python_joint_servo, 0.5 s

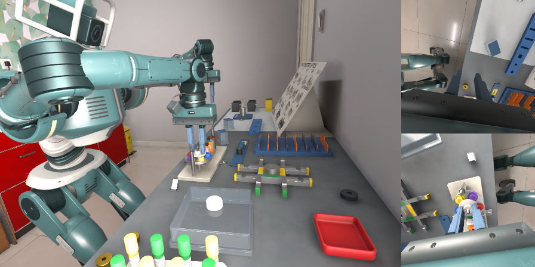R joints 105 25 -99 99 -77 85 -18, 441 -62 70, 0 1 -100, -100 0 0, 19. L joints 123 68 -104 116 -71 101 -42, 372 303 147, -1 1 -100, 100 0 -1, 30. Torso joints 250. Base. Camera 643 -619 290, -31 91 -29, 95 30 -8
right.servo_j([1.833, 0.438, -1.727, 1.722, -1.338, 1.488, -0.320])
right.gripper.move(0.019)
left.servo_j([2.155, 1.186, -1.809, 2.027, -1.239, 1.759, -0.727])
left.gripper.move(0.030)
torso.move(0.250)
base.move(0.000, 0.000, 0.000)

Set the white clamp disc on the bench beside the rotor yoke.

right.servo_j([1.868, 0.437, -1.697, 1.704, -1.299, 1.533, -0.329])
right.gripper.move(0.014)
